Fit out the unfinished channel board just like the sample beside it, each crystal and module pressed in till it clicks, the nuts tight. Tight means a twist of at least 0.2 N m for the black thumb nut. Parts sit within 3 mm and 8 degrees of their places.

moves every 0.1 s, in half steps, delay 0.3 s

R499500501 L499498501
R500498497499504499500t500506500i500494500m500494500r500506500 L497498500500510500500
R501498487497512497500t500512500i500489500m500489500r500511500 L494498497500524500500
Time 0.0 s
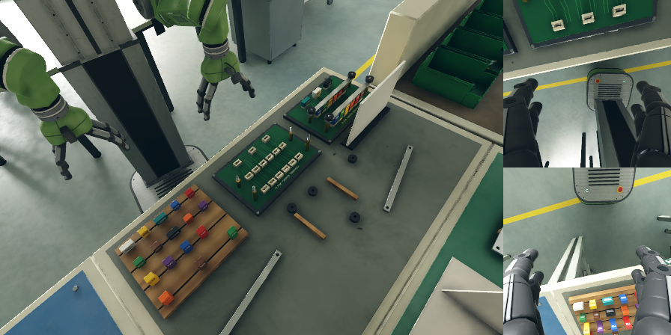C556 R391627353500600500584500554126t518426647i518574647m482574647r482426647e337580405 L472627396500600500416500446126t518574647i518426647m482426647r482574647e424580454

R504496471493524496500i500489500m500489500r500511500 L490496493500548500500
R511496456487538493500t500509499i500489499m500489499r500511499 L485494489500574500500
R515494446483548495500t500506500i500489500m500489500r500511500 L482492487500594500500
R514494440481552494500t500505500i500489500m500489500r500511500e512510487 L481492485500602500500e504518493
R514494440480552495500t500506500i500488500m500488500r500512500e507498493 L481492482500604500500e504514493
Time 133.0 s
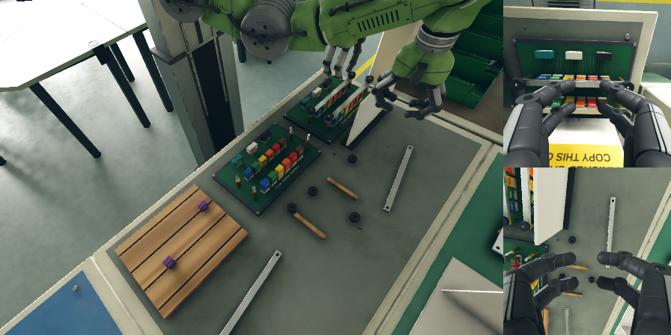C556 R573608357500600500585500448024t518480631i518520630m482520631r482481630e503569382 L557627422500600500569500572032t518524647i518476647m482476647r482524647e507583478

B520498500
B510499500
hold
hold
hold
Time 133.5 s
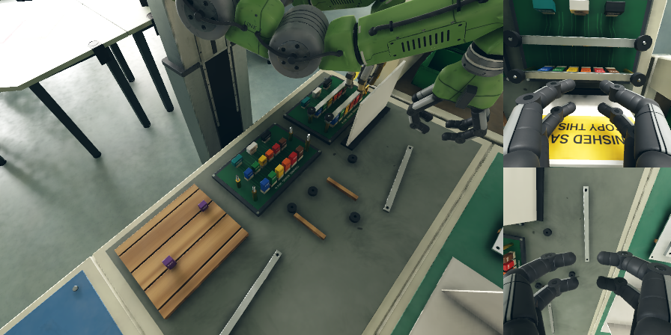C556 R585608342500600500585500448024t518480631i518520630m482520631r482481630e515569368 L569627407500600500569500572032t518524647i518476647m482476647r482524647e518583464

hold
hold
hold
hold
hold
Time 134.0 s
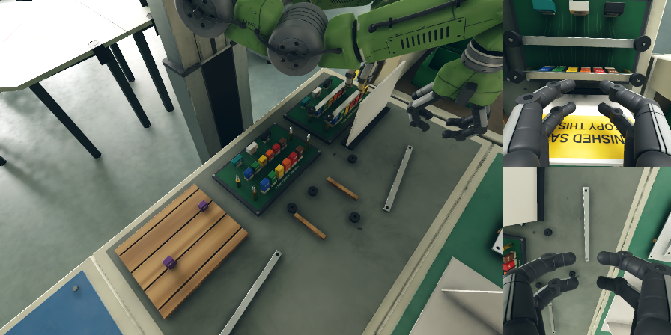C556 R584607344500600500585500448024t518480631i518520630m482520631r482481630e515569367 L568627408500600500569500572032t518524647i518476647m482476647r482524647e519583463

hold
R496516502
R498542499
R497578498
R494602498500502500500
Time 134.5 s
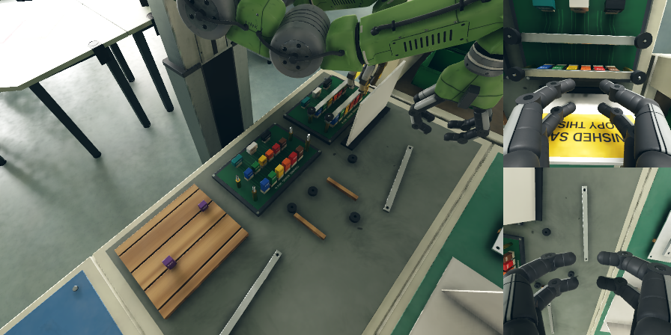C556 R585607343500600500585500448024t518480631i518520630m482520631r482481630e515569367 L569627407500600500569500572032t518524647i518476647m482476647r482524647e519583463

R492616501
R490614503
R492600504
R493580502
R496552502
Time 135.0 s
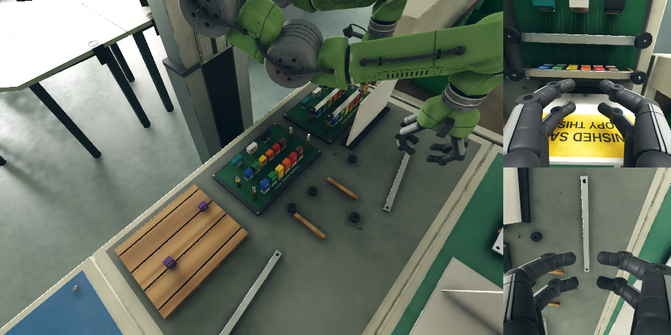C556 R584628342499600500585501447024t518480631i518520630m482520631r482481630e512576368 L569627407500600500569500572032t518524647i518476647m482476647r482524647e519583463

R497530500
R497512500
hold
hold
R497522500
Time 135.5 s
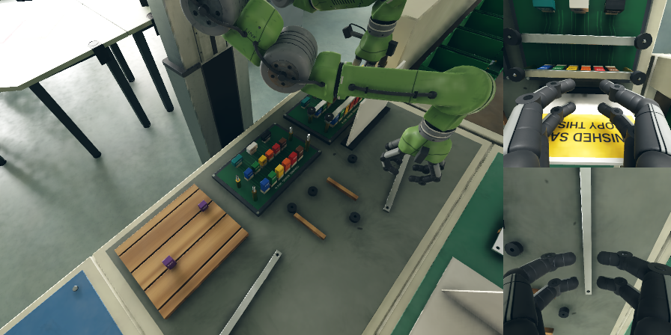C556 R583646343500600500585500447024t518480631i518520630m482520631r482481630e511579369 L569627407500600500569500572032t518524647i518476647m482476647r482524647e519583463

R497546500
R497554500
R500546500
R499532502
R497516500
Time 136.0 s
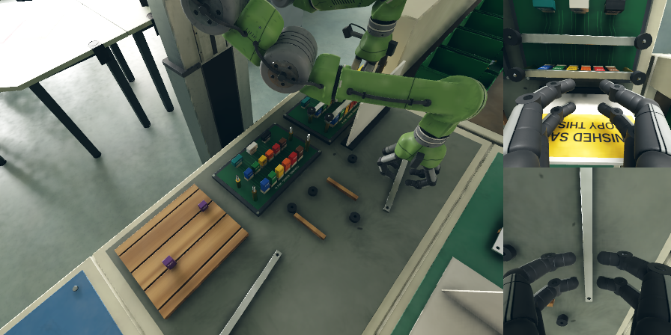C556 R583652343500600500585500447024t518480631i518520630m482520631r482481630e511579368 L568627407500600500569500572032t518524647i518476647m482476647r482524647e519583463

R497506500
hold
hold
Rr500499500
Rt500504500i500498500m500498500r500502500
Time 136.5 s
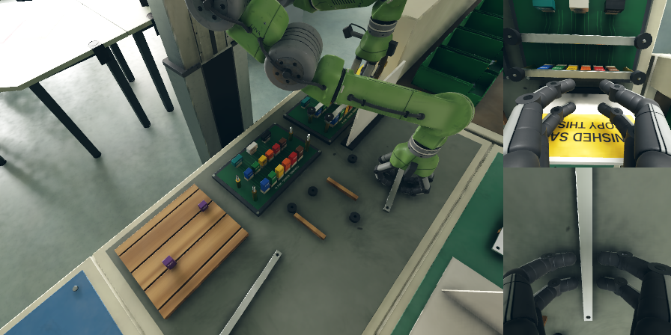C556 R584659343500600500585500447024t518480630i518520630m482520630r482481630e513577368 L569627407500600500569500572032t518524647i518476647m482476647r482524647e519583463

Rt500506500i500495500m500495500r500505500
hold
Ri500496501m500495501r500504501
Rt500502501i500496501m500496501r500504501
Ri500496500m500495500r500504500
